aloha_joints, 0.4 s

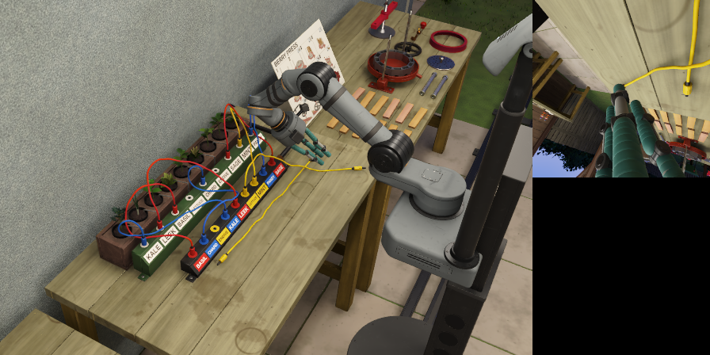R joints 2 0 53 86 -55 97 -133, 472 -141 99, -59 -40 -70, 67 25 -70, 25. Torso joints 755. Base. Camera -121 1398 1417, 35 -67 -66, -87 -49 3
[0.031, 0.009, 0.919, 1.507, -0.962, 1.698, -2.322, 0.20, 0.755, 0.000, 0.000, 0.000]

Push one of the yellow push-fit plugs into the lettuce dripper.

[0.080, 0.011, 1.108, 1.490, -1.104, 1.698, -2.394, 0.20, 0.755, 0.000, 0.000, 0.000]
